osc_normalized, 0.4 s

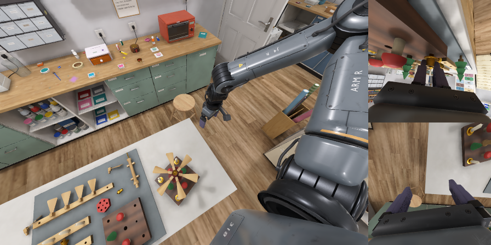R 370 -385 297, 0 0 -100, 0 100 0, 94. L 260 362 73, 67 38 -64, -49 87 0, 20. Base. Camera 209 -47 861, 37 -35 -86, -69 -72 0

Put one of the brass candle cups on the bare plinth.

[0.000, 0.000, 0.000, 0.000, 0.000, 0.000, -1.00, 0.000, -0.004, -0.061, 0.000, 0.000, 0.000, 0.99, 0.000, 0.000, 0.000]
